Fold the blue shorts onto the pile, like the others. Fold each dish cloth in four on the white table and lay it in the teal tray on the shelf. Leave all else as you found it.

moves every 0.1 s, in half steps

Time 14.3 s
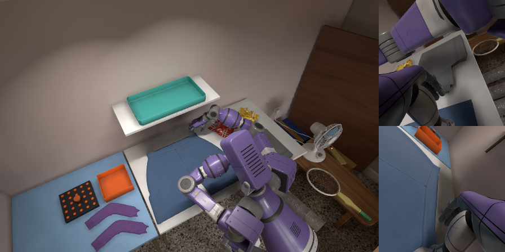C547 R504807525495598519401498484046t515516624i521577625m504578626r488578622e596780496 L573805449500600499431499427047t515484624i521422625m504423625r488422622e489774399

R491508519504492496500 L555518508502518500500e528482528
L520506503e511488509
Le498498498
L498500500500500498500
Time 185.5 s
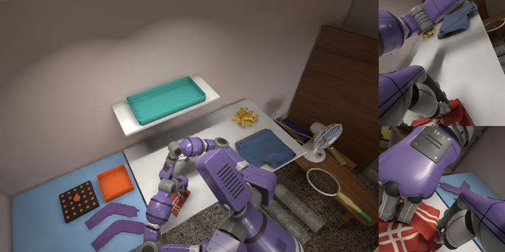C547 R459806424499600500441500419000t515537625i521550625m503550627r487547622e537782467 L480806410499600501446500416000t517458625i522446626m506449626r487453621e447782324

R482520475 L484518469
R482524475 L484524469500502500500
R484526477 L484528471
R486528479 L486528473
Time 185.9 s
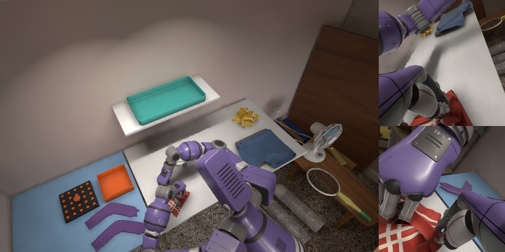C547 R456811419499600500441500419000t515537625i521550625m503550627r487547622e533784465 L477811404499600501445500417000t517458625i522446626m506449626r487452622e447785316

R486530479 L486530473
R486530479 L486530475
R485530481e489508491 L486532477498502500500
R487532483 L488534479
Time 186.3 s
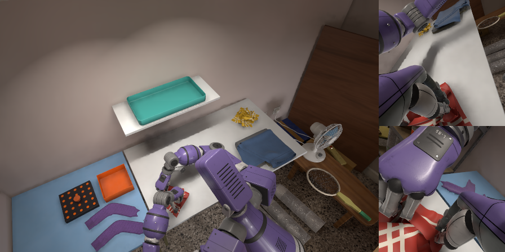C547 R453817414499600500441500419000t515537625i521550625m503550627r487547622e531787462 L474817399499600501444500417000t517458625i522446626m506449626r487452622e448788310

R489532487 L491532481
R493522492 L495520486
hold
L502502500
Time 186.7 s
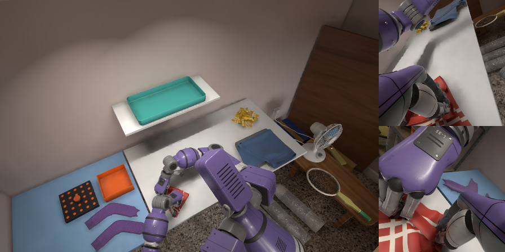C547 R452821412499600500441500419000t515537625i521550625m503550627r487547622e530789461 L472821396499600500444500417000t517458625i522446626m506449626r487452622e449790306

hold
R498502502 Lt504462478i497524488
R498502498t504527488i498488494m502494495r500506501 L500502496t502474487i498514493m499505496r500494501
R496502496t501504497i499508499m501513500r499516501 L497502492t499500497i499495499m498489499r500486501
R496504494t501486500i500520501m501520499r500523500 L495502490t499519500i499483501m498482500r499478500
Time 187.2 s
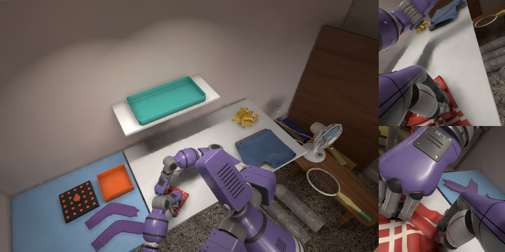C547 R451822411499600500441500419000t514538624i520553625m504553626r487553623e529789461 L472822396499600500444500417000t516457624i522444626m505447625r487447622e449790306

R493504492t501480500i501519500r500517499 L495502490t499524500i499482499m499484499r500484500
R495502490t500480501i501518500m500515499r501508499 L495502492t499523501i499484500m500484500r501491499
R495500490t500491500i500507499m500507499r501506499 L495500492t499510500i500494499m500493500r501493499
R495500490t500499500m500503500 L493500492t500502500
